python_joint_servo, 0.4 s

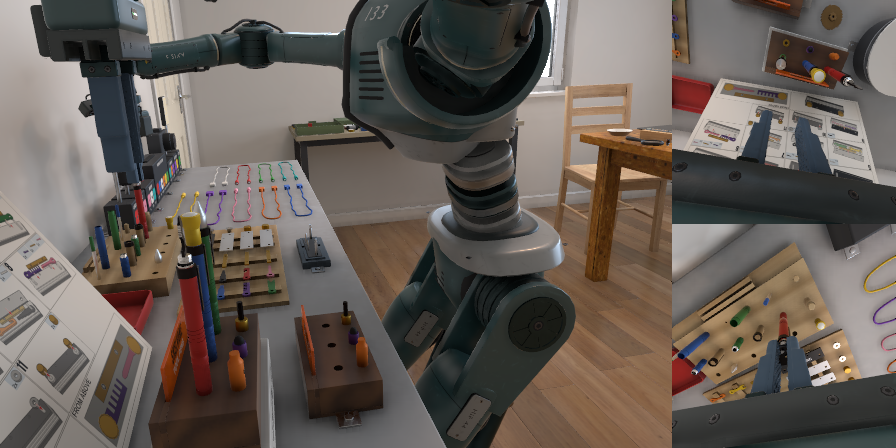R joints 97 33 -102 73 -81 85 49, 563 -207 163, -1 0 -100, -18 -98 0, 9. L joints 128 74 -109 111 -74 102 -137, 381 356 291, 1 -1 -100, -9 100 -1, 27. Torso joints 392. Base. Camera 232 785 354, -6 -95 -30, -100 7 -5
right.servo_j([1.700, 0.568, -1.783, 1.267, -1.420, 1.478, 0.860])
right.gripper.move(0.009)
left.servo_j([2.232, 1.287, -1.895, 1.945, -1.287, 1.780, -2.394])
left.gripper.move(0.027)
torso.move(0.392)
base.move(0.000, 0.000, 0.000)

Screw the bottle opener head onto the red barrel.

right.servo_j([1.727, 0.561, -1.840, 1.265, -1.386, 1.446, 1.754])
right.gripper.move(0.000)
left.servo_j([2.232, 1.285, -1.895, 1.943, -1.286, 1.780, -2.394])
